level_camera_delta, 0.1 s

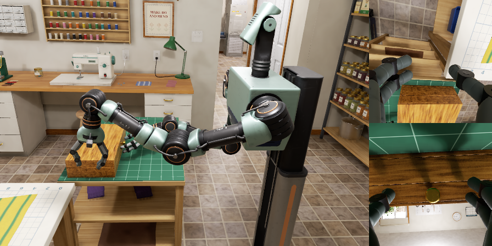R -261 654 1251, -90 43 -8, 9 0 -100, 100, tips 0 -59 145, 12 58 147, -12 58 146. L -320 551 891, -14 99 -1, -98 -14 -17, 50, tips 0 34 145, 12 -33 146, -12 -33 146. Base. Camera 1582, 1 40 92, 100 -3 0

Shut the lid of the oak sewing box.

R514497501500500500501t500500500i500499500m500501501 L500500500500500500501t500500500i500500500m500500500 B500500500
